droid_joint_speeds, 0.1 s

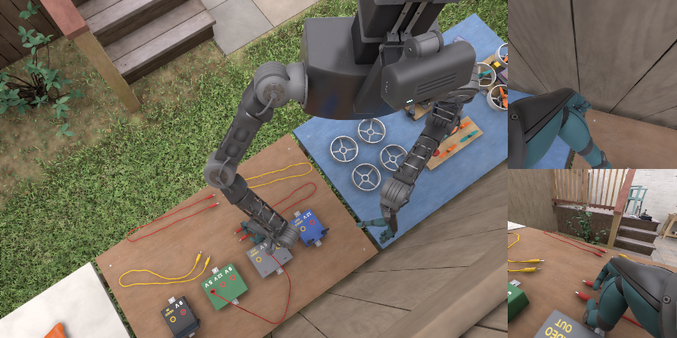R joints 36 35 -83 79 36 -103 -156, 383 -338 30, 27 -36 -89, -77 -63 2, 10, tips 17 29 106, 17 65 108, 7 44 74, -10 40 66. L joints -9 23 -33 124 -4 -82 116, 396 107 173, 25 -57 -78, -44 -78 44, 96, tips 15 12 123, 21 -106 124, 4 -106 125, -13 -107 122. Torso joints 546. Base. Camera 545 -295 1530, -28 -1 -96, 2 100 -2

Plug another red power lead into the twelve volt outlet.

[0.00, 0.00, 0.00, 0.00, 0.00, 0.00, 0.00, 0.90, 0.000, 0.000, 0.000, 0.000, 0.000, 0.000, 0.000, 0.000, 0.000, 0.000, 0.000, 0.000, 0.00, 0.00, 0.00, 0.00, 0.00, 0.00, 0.00, 0.00, 0.000, 0.000, 0.000, 0.000, 0.000, 0.000, 0.000, 0.000, 0.000, 0.000, 0.000, 0.000, 0.000, 0.000, 0.000, 0.00]
